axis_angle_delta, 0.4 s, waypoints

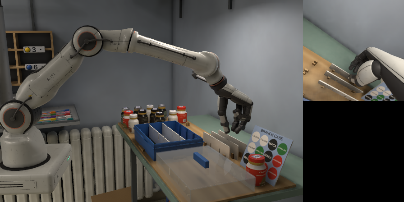R 841 72 102, -1 1 -100, 96 28 0, 15, tips 21 48 177, 34 85 179, 9 85 178, -14 57 94, -30 55 84. Base. Camera 492 -1003 446, 3 98 -21, 100 -3 -1

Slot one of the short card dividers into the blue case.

position: 0.3 0.1 -3.8; rotation: -0.05 -0.98 -0.18 0.3; gripper: 1.4; thumb: 0.0 0.0 0.0; index: 0.0 0.0 0.0; ring: 0.0 0.0 0.0; little: 0.0 0.0 0.0
base: 0.0 0.0 0.0
